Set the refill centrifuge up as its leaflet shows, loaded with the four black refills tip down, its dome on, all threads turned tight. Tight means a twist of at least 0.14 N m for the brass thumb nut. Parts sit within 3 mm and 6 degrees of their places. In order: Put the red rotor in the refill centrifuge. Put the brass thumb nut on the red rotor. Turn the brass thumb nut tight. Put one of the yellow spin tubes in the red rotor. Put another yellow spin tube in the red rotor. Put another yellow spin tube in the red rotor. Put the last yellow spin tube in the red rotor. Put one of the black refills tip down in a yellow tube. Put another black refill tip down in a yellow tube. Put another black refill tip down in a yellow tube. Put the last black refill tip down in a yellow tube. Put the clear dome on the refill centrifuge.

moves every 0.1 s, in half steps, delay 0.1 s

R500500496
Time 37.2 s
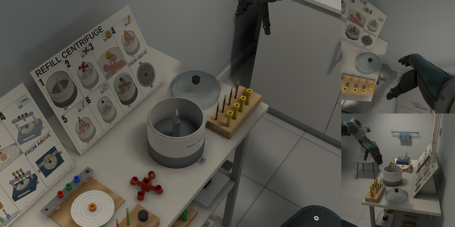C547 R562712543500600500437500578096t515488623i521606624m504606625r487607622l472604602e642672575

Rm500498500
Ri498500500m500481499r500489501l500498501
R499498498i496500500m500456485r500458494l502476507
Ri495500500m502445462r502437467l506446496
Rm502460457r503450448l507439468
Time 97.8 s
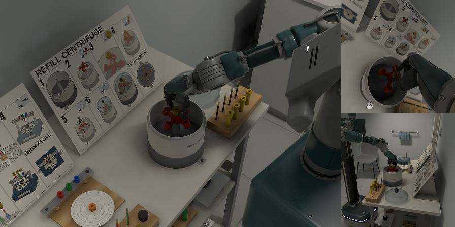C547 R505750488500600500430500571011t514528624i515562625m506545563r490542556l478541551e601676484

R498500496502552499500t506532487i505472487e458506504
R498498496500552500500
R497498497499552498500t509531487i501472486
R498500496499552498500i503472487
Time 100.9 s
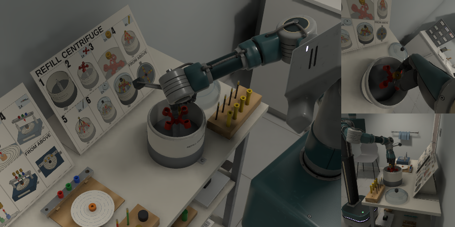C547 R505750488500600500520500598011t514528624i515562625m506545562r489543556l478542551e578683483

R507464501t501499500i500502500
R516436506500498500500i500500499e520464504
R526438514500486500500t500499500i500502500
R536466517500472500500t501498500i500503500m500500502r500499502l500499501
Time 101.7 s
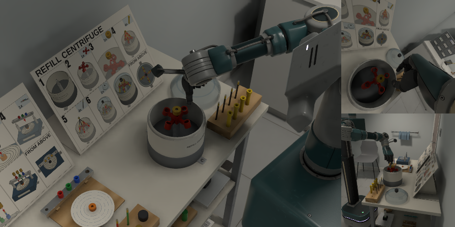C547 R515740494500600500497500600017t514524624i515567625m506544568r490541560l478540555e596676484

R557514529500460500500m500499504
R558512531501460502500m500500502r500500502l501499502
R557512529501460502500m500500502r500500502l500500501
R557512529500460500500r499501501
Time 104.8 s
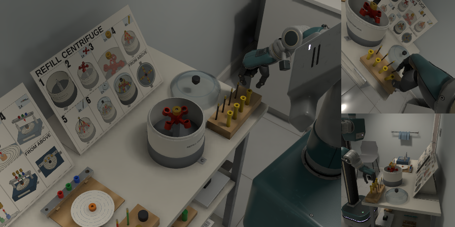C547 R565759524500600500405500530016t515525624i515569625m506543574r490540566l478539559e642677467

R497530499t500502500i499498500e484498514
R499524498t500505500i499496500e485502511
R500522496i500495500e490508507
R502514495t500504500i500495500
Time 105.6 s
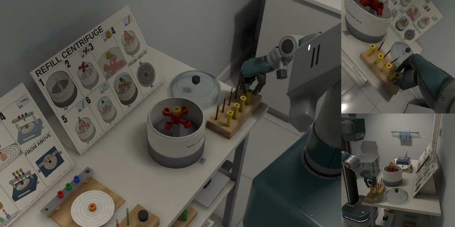C547 R565767525500600500405500530007t515531624i515561626m506543575r490540566l478539559e639678469

Rt501506498i501494498m500500497r500500497l501500498
hold
R500492496t501508498i501493498m500500497r500500497l501500497
R498480496m500500497r500500497
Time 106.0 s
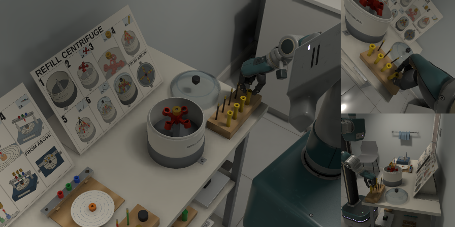C547 R565767525500600500405500530005t515532624i516560626m506544572r490540564l479539557e639678470

R498458496m500500497l500500498
R499436498t500507499m500500497r500500497l500500498
R498414496
R498396496m500500497r499501498l500501498
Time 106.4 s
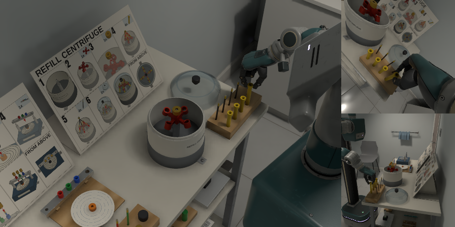C547 R564758525500600500405500530005t515532624i516560626m507544568r491540560l479539555e641677468

R483390488
R460398474503502497500t501505499i500495499
R433418460508508494500r500501500
R415438448516514493500t501506498i501494498
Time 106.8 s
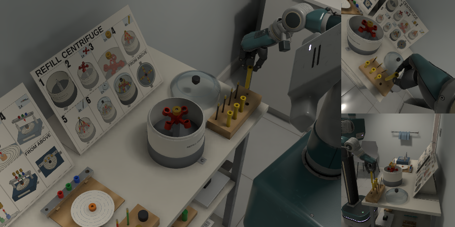C547 R560737522501600502405501531005t515532625i515560626m507544566r490541559l478540553e645674465

R405456440518518492500t501507498i501493498
R400468435518518492500r500501499
R399474438518518492500
R399476438519516494500
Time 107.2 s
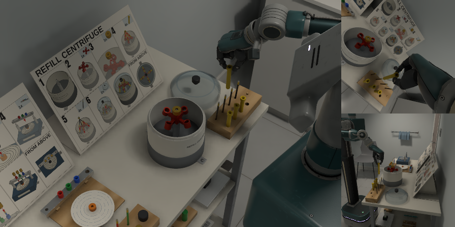C547 R541729510508599514409501542005t515532624i515560626m507544566r490542559l479540553e639673469

R399476438519516494500e404474550
R399476436518516492500e389466550
R399476436518516492500
R399480436518518492500
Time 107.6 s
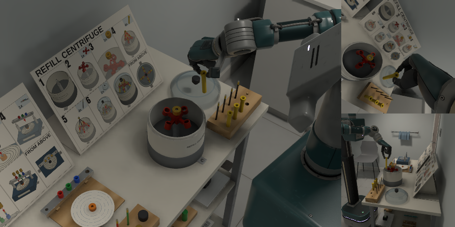C547 R521724499515596525415499552005t515532624i516560626m507544566r490542558l479540553e620668479

R417494448516514493500
R447520465511508495500
R478532481t501505499i501495499
R495522494m500500501r500499501l500500501
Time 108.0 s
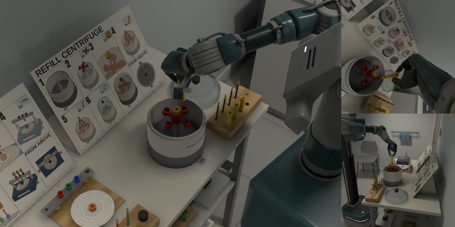C547 R507725490521592533419497559005t515532624i516560626m507544566r490542558l479540553e596667484

R498508496
Rt500504499m500500502r500499501
R498498495500502500500
R498498496
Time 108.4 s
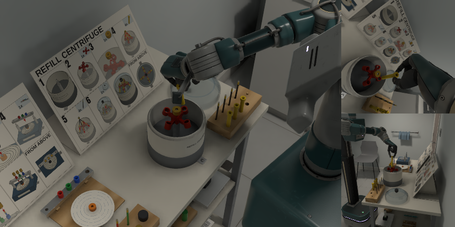C547 R506727489521592533419497559005t515532624i516560626m507544567r490541559l478540554e594668484

hold
hold
hold
hold
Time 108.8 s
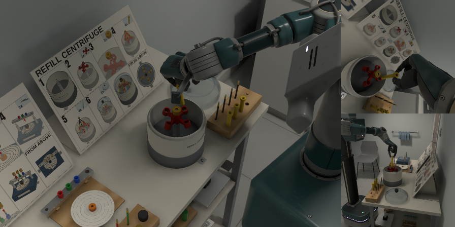C547 R506727489521592532420497560005t515532624i516560626m507544568r490541560l478540554e594668484

R501500497
hold
hold
hold
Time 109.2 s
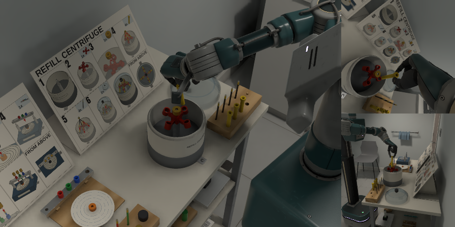C547 R506727489521592532420497560005t515532624i516560626m507544568r490541560l478540554e594668484

R504510505
R507520510e506504499
R506528508
R502526499
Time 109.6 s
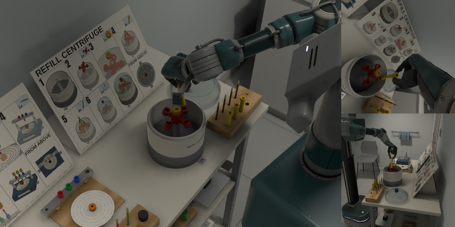C547 R507729491521592532420497560005t515532624i516560626m507544568r490541560l478540554e595669484

R500522496
R501514497
R502510499
R503510501
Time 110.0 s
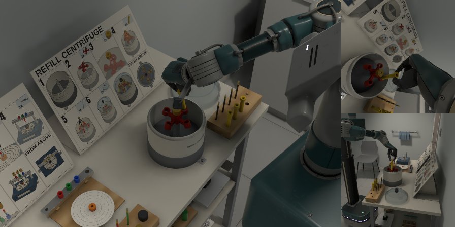C547 R508734491521592532420497560005t515532624i516560626m507544568r490541560l478540554e595671484

hold
hold
hold
R497504493
R495512489
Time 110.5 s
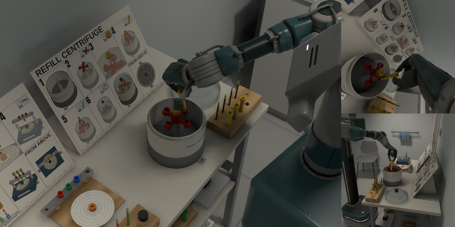C547 R508735492521592532420497560005t515532624i516560626m507544568r490541560l478540554e595671484

R496524491
R500532496
R506544504
R511552510
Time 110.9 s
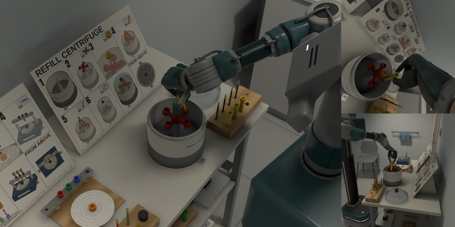C547 R507739491521592532420497560005t515532624i516560626m507544568r490541560l478540554e594674484

R513556514e506518499
R512552512t500504499i500496499r500500501
R508540507t500501500i500499500r500500501
R506526504t500499500i500501500r500500499
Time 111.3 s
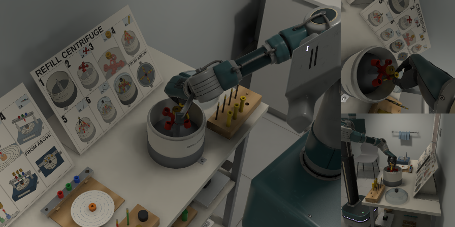C547 R509750494521592532420497560005t515532624i516560626m507544568r490541560l478540554e595678484

R503512501t500498500i500501500r500500499
Rt500498500i500502500
Rt500498500i500502500
Rt500495500i499507499m500500501r500500501l500500501
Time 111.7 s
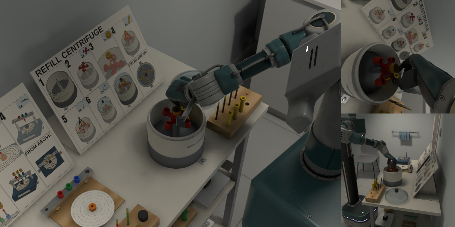C547 R510754495521592532420497560009t515530625i516562626m507544568r490541559l478540554e595680484

Rt500494500m500500502r500499503l500499502
Rt500497500r500498503l501498503
Ri500501500m500500502r500499503l501499503
R503484497500496500500m500500502r500500502
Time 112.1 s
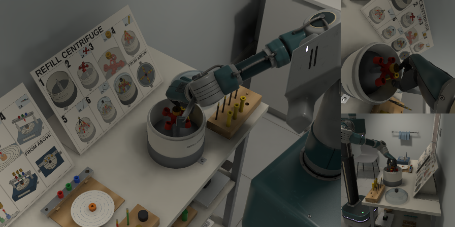C547 R510754495521592532420497560017t515524625i515569625m507544570r490540562l478539556e595680484

R509460496497492499500m500500502r500500502l500500502
R526456504492484501500m499500502r500500502
R549474515486474502500m499500502
R569496526484466503500m500500502r500501501l500500501
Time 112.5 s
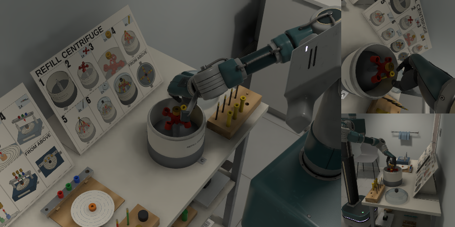C547 R512748495519593531417499555017t515525625i515569625m507544572r490540565l479539559e601677484

R576504531484464503500m500500502e605486470
R576506531484464503500
R572504533482464504500
R572506533482466504500
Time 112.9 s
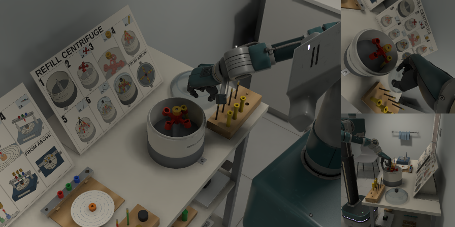C547 R526749501511596524406503533017t515525625i515569625m506543574r490540566l478539560e622674479

R570504534484466503500
R571506531484466503500
R571506531484464503500
R573506530484464503500
